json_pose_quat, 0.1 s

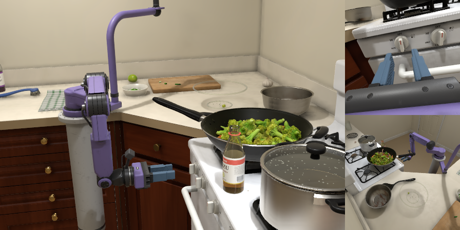R 452 -28 859, 69 72 -1, 72 -69 -1, 37. Camera 1167 -988 1463, -56 77 -32, 81 58 -3
{"arm": {"position": [0.452, -0.028, 0.859], "rotation": [0.278, -0.653, -0.276, -0.648], "gripper": 0.037}}

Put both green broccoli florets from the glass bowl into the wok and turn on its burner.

{"arm": {"position": [0.472, -0.004, 0.859], "rotation": [0.277, -0.653, -0.275, -0.649], "gripper": 0.034}}
